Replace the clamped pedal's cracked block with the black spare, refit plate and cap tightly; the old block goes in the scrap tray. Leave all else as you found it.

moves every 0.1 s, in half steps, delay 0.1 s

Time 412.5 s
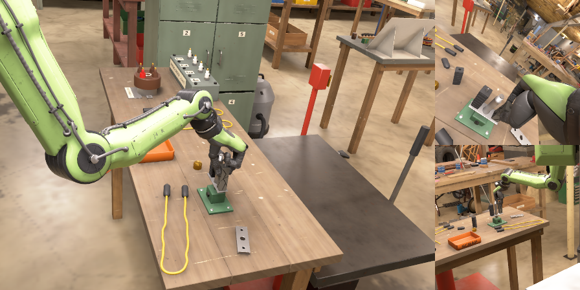C530 R524645467501600497594500534006t516532624i515562625m507544567r490541559e453603403

R498462501m500500497r500501498
R498448501502504499500
R498442501502506499500m500501497r500501498
R498442501500506500500
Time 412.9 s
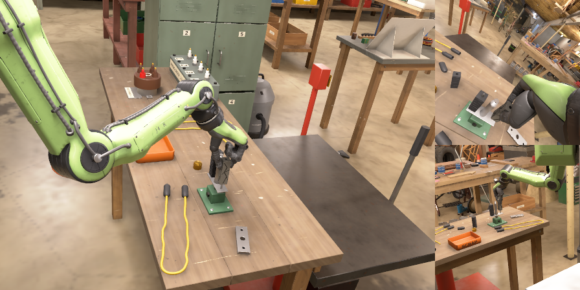C530 R524638467501600498595500531006t516532624i515562625m507545564r490542557e455602403

R498446501500506500500
R498446501500506500500
R497446502500506500500
R497448502500504500500
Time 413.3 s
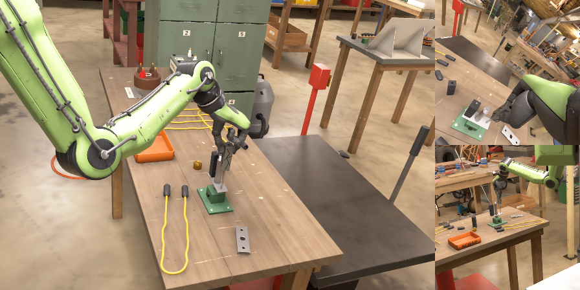C530 R524628467501600498597500526007t516532624i515562625m507545562r490543556e458601405

R497458500500504500500
R499490498
hold
hold
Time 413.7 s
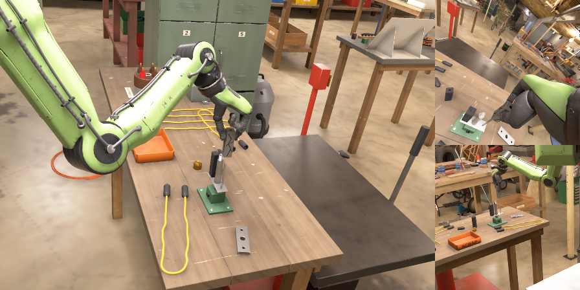C530 R524621468501600498597500524007t516532624i515562625m507545562r490543556e460600406

hold
R497500500
hold
R497500500
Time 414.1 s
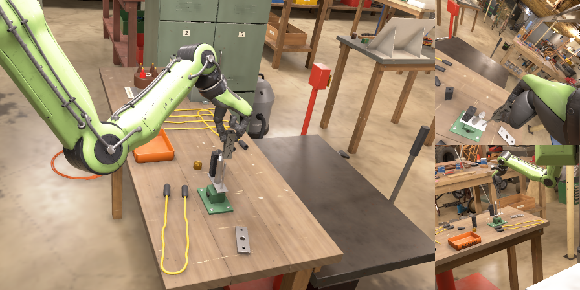C530 R524621468501600498597500524007t516532624i515562625m507545562r490543556e459600406

R497500500
hold
hold
R488492511500494500500t504537481i508461478r500501500
R477488526500486500500t503531486i507467483
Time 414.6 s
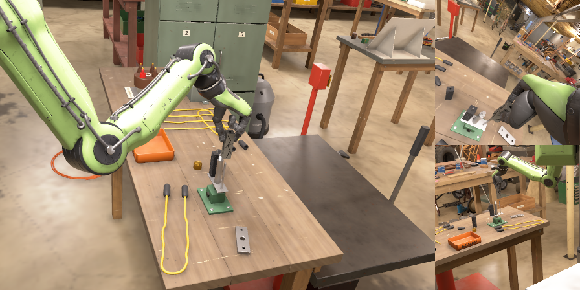C530 R523621468501600498597500524007t516532624i515562625m507545562r490543556e459600406

R461496545500474500500t502526489i505471487
R447508563500464500500t502524491i505474489
R437518573500458500500t502522492i504476490
R435522577500456500500t502520493i503478491
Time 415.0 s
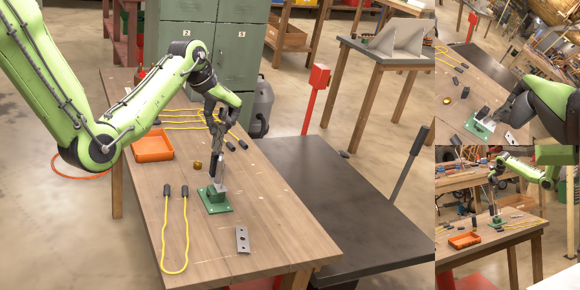C530 R514622478501600498590500544007t515531624i515561625m507545562r490543556e452603414

R435528577500458500500t502519493i503479492
R435528577501460502500t503518494i501480492
R432530577501462502500i503481493
R432530577500462500500t503518495
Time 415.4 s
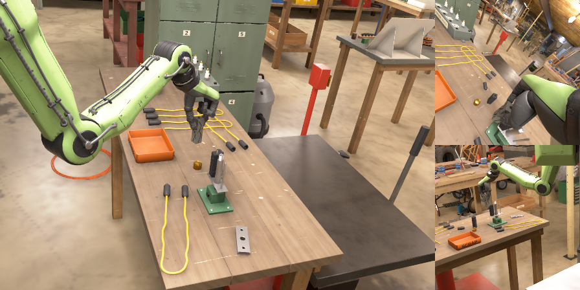C530 R501628495502600498572500570008t514530624i515561625m507545562r490543556e440605426

R435532577500464500500t503517495i503482494
R435532577502466499500
R434532575503468500500
R434532573501468502500
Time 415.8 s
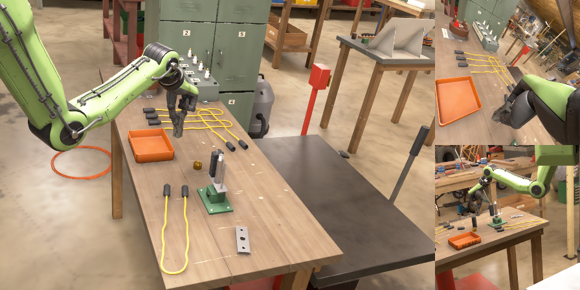C530 R487635511502600499551500586008t515530624i515561626m507545562r490543556e431604436

R451524555500478500500
R477510526500490500500
R494502505
hold
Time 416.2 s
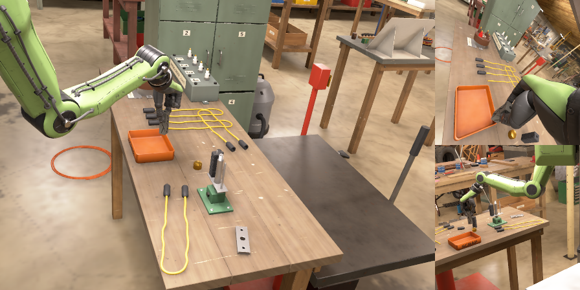C530 R479639521502600498538500592008t516530624i515561626m507545562r490543556e428603441

hold
hold
hold
hold
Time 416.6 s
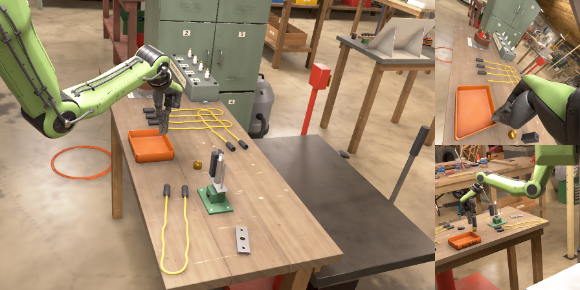C530 R479639521502600499539500592008t516530624i515561626m507545562r490543556e428603441

hold
R503500500
hold
hold
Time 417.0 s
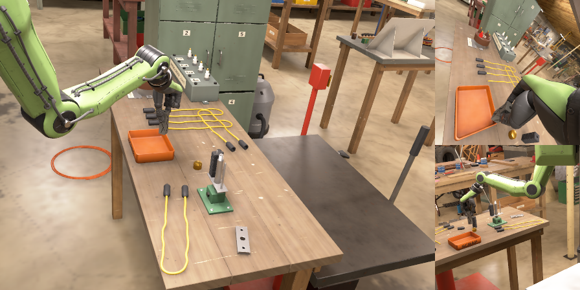C530 R480639521502600499539500592008t516530624i515561626m507545562r490543556e428603441

hold
hold
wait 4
R496514505502504503500
R495530511504508505500
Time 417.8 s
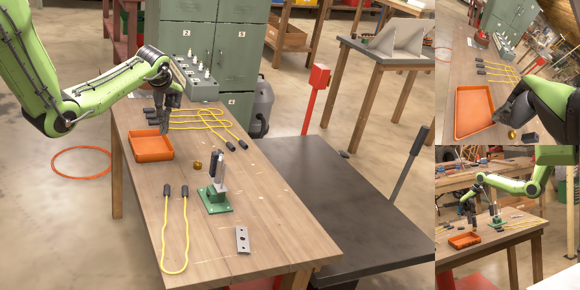C530 R480639521502600499539500592008t516530624i515561626m507545562r490543556e428603441

R493542515503510508500
R495548516503510508500
R496554515
R497554510
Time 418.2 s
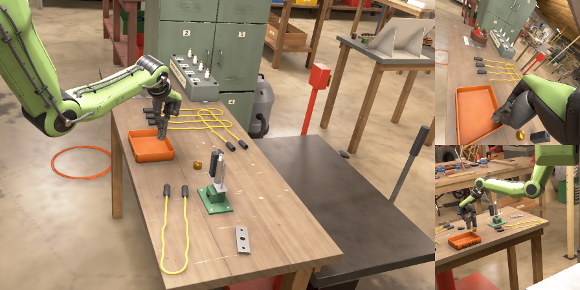C530 R478649524497600501545500589008t516530624i515561626m507545562r490543556e428602442

R498548504500500497500
R498542501499498496500
R500534500
R500524500500498497500t501513497i502487496
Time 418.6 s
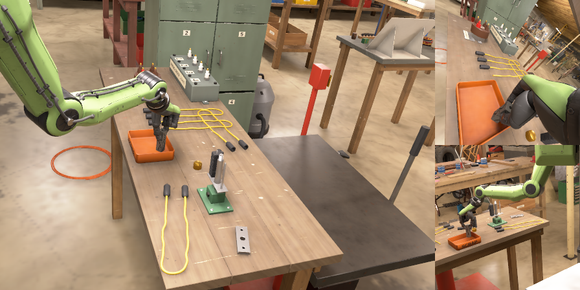C530 R478659525498600501544500590008t516530624i515561626m507545562r490543556e429602442

R500514500t500504499i500495499
Rt500499500i500501500
Rt500498500i500502500
Rt500497500i500503500
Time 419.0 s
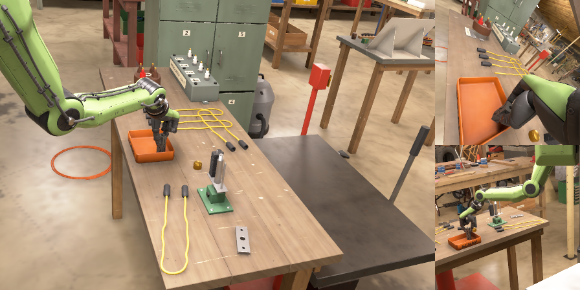C530 R478661525499600501544499590011t515528624i515563626m507545562r490543556e429602442

R500500500t500496500i500504500
Rt500493500i500508500m500499505r500498504
Rt500496500m500499506r500497506
Ri500504500m499500506r500498507
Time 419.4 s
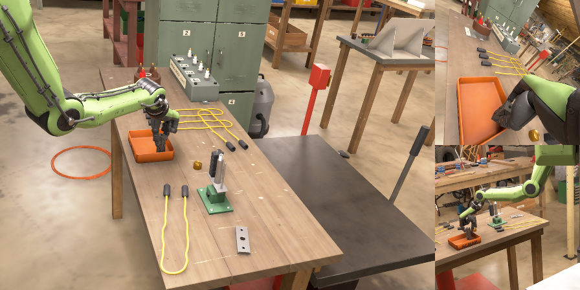C530 R478662525499600501544499590019t515523624i515569626m507545565r490542558e429602442

Rm499500506r500499506
R500496500m500500505
R500478500500498500500m500499504r500500503
R502460499m500499503
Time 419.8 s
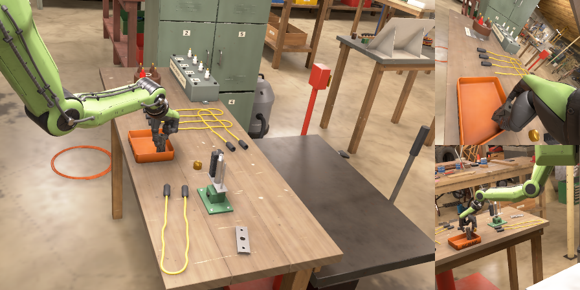C530 R478661525499600501544499590021t515522624i515572626m506544572r490540565e429602442

R516448495499500498500r500500501
R536448489496502495500m500500501
R563460481495506494500
R584478476494508492500
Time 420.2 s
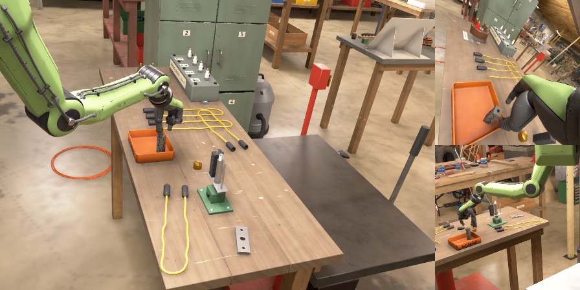C530 R483650523502600500544499590020t515522624i515572626m506543574r490540566e433602441

R594486473495510489500
R595490471495510489500
R595490471495510489500
R595492471495508489500
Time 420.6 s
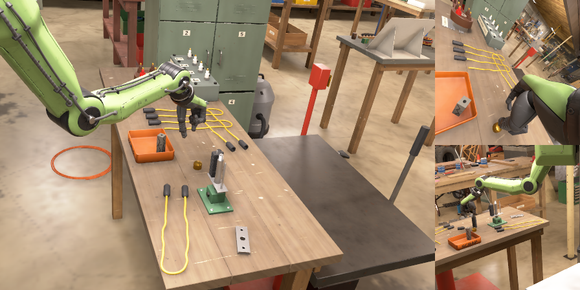C530 R503647517509599495551500586020t515522624i515572626m506543574r490540566e445599440

R587502474495508489500
R572514477496506491500
R547524486
R521526492498500497500
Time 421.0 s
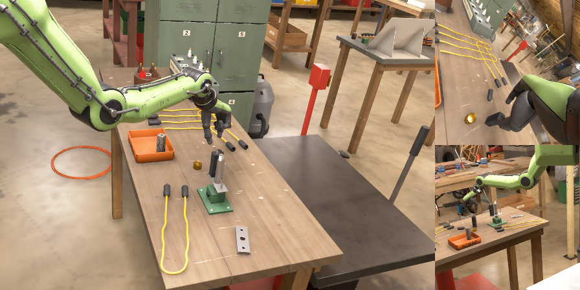C530 R521649512515598490555500583020t515522624i515572626m506543574r490540566e454595440

R506516495
hold
R502500499
hold
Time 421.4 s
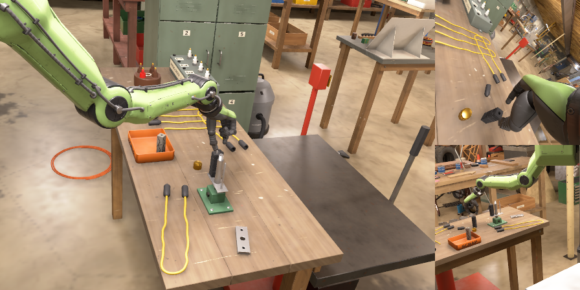C530 R522651511516598490555500584020t515522624i515572626m506543574r490540566e455594440

R500502500
R498514501500498500500
R498528501499496498500
R499534498499496498500
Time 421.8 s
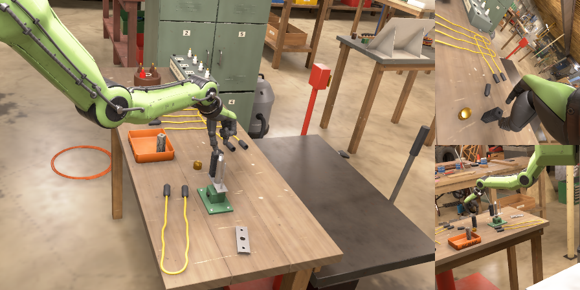C530 R522654511516598490554500584020t515522624i515572626m506543574r490540566e455594441

R499536498t500504500i500494500
R500530500500498500500t500505500i500493500
R500522500t500505500i500493499
R498512501t500504500i500493499
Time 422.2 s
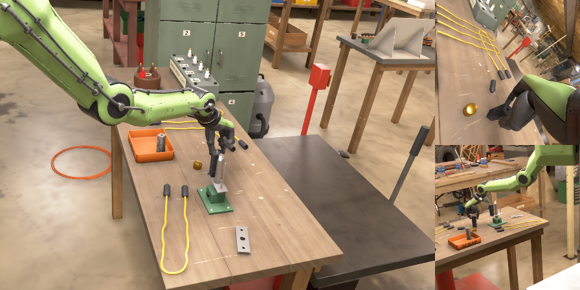C530 R522661511517598489553500585014t515526624i515566626m506543574r490540566e456593442

R498504501t500504500i500494500
R500500500t500504500
Rt500503499i500497499
Rt501510497i502491496m500500498r500500498
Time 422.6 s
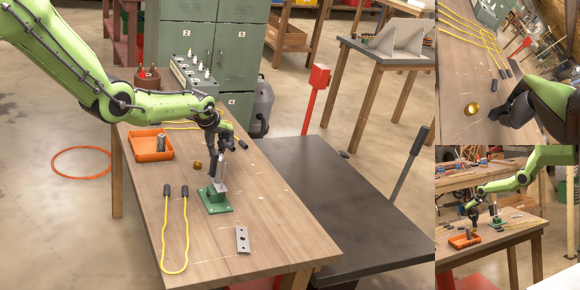C530 R522662511517598489553500585010t515528625i515562626m506543574r490540566e456592443

Rt501516495i502486494m500500497r500500497
Rt501517495i502485495m500500497
Rt501517495m500500497r500500497
R500498500m500500497r500500497
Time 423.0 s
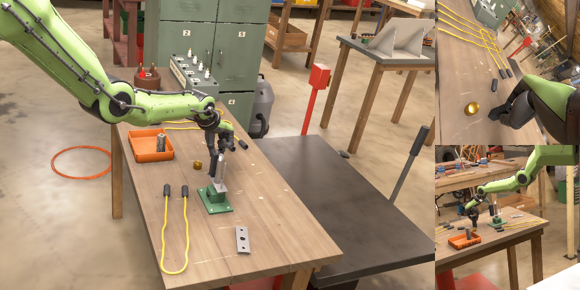C530 R522662511517598489553500585007t515530624i515561625m506544571r490541563e456592443

R500490500i503485494m500500497
R500478500i503484494m500500497r500500497
R500456497500500500500
R500436493500502500500i502485495m500500497r500501497
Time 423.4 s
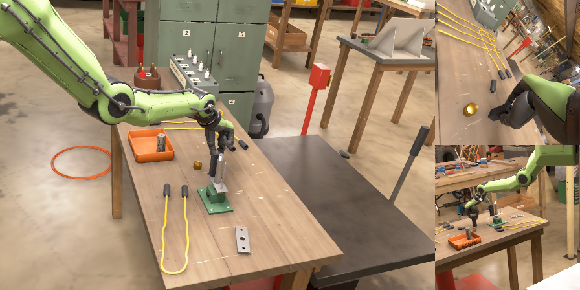C530 R522658511517598489553500585007t515530624i516561625m507544568r490541560e455594441

R501420484500504500500
R502414476500508500500t502516495m500500497r500501498
R504414465500512500500
R505416452500514500500
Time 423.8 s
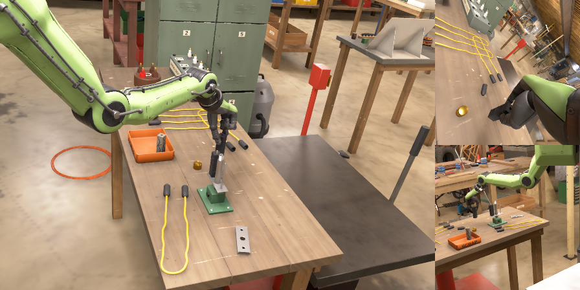C530 R523641507517598489557499582007t515530624i516561625m507544565r490542557e454597435

R507424438500518500500m500501498r500501499
R507434428498522501500
R506448416498526501500
R506460409500528500500
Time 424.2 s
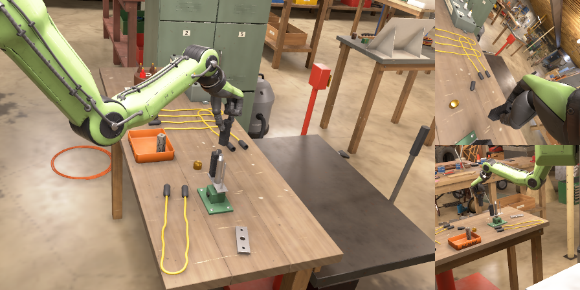C530 R523625493515598487568499573008t515530624i516561625m507545563r490543556e456599425

R506472406500530500500
R505482408498532501500
R504498423498526501500
R504508445498518501500
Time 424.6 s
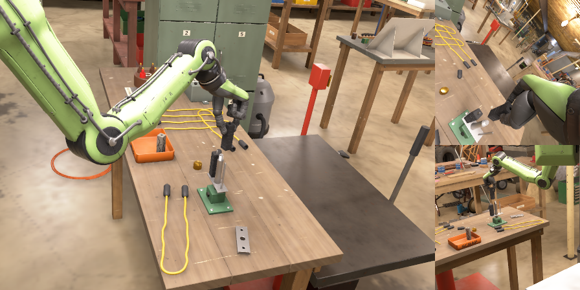C530 R524620473512598484583499556008t515530624i516561625m507545562r490543556e458600410

R502512472500510500500
R500510490
R499508498
R500502500498500501500
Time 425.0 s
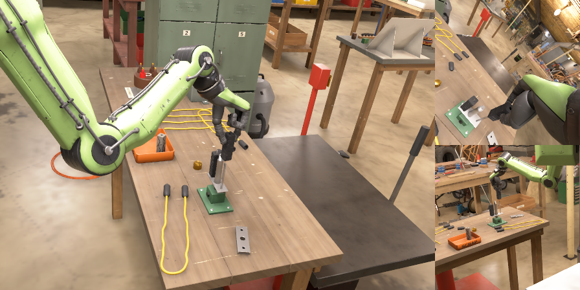C530 R524623468511598483586499551008t515530624i516561625m507545562r490543556e458600406

hold
R501500502
hold
hold
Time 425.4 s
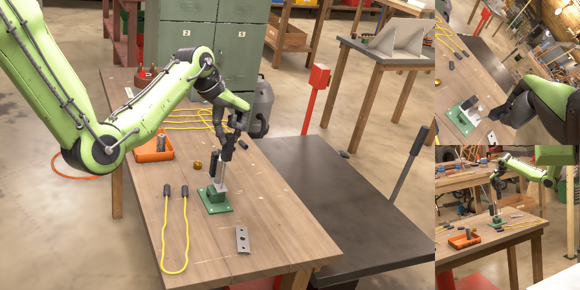C530 R524623468510598483586500551008t515530624i516561625m507545562r490543556e458600407

R498506501500498500500
R498512501
R500516500500498500500
R501514502
